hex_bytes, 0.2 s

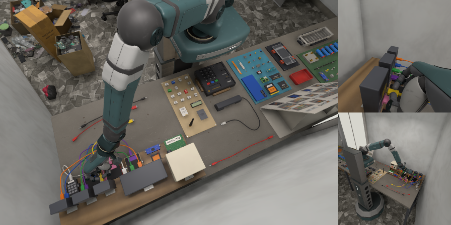R -246 746 14, 15 84 -53, -96 -1 -27, 1, tips 17 35 107, 19 56 109, 7 45 63. Base. Camera 1690, 3 93 38, 100 -3 0

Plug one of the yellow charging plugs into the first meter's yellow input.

80B80780780880C7FEFEF800800800800800800800800800800800800
